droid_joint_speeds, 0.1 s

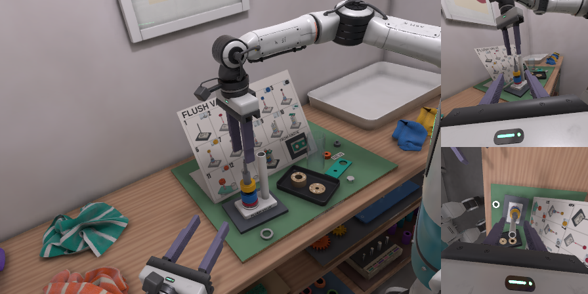R joints 105 7 -99 64 -73 90 -3, 531 -18 227, 0 1 -100, 86 -51 0, 53. L joints 55 59 -79 74 -2 68 -116, 503 191 176, 15 -99 0, -99 -15 0, 60. Torso joints 355. Base. Camera 162 523 682, 53 -65 -55, -83 -54 -15

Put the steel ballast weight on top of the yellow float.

[0.04, -0.01, 0.10, 0.33, 0.00, -0.01, -0.27, 0.62, 0.00, 0.01, 0.00, 0.01, 0.00, 0.00, 0.00, 0.53, -0.001, 0.000, 0.000, 0.00]
